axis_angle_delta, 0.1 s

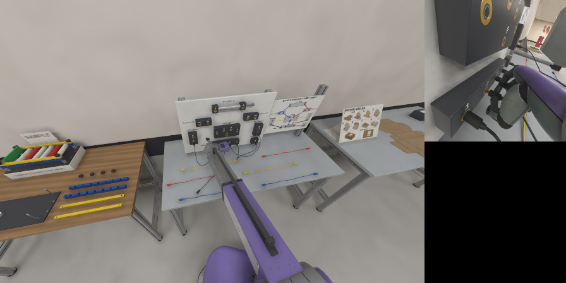R 829 269 79, 48 4 -88, 50 -83 23, 0, tips 18 36 104, 19 59 104, 7 33 70, -8 29 64, -17 31 56. Base. Camera 36 190 920, 70 15 -70, 21 -98 0

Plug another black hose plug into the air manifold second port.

position: 0.1 0.0 0.0; rotation: -0.33 0.91 0.23 0.1; thumb: 0.2 1.3 -0.8; index: 0.3 -1.5 -1.0; middle: 0.0 0.0 0.1; ring: 0.0 0.0 -0.2; little: 0.1 0.0 0.1
base: 0.0 0.0 0.0
